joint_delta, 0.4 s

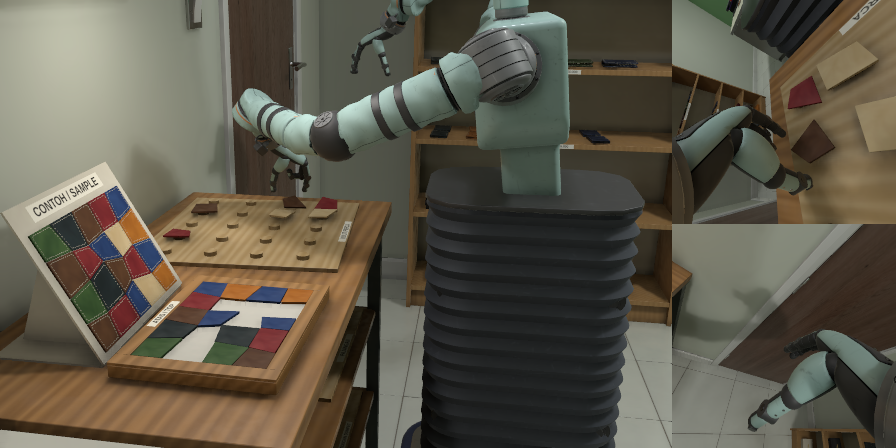R joints 32 142 -25 140 102 -51 90, 361 -377 274, 0 0 -100, 91 -42 0, 81, tips 13 -10 103, 18 89 104, 3 90 105. L joints 69 11 -45 57 120 -109 -70, 493 -55 50, 19 -17 -97, 85 51 8, 40, tips 13 -4 105, 13 -75 106, 5 -37 62. Torso joints 251. Base. Camera 88 1537 486, 18 -94 -30, -98 -18 0

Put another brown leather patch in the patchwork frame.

L470506494519473518492493t500494500i500504500m500500499 B500500500
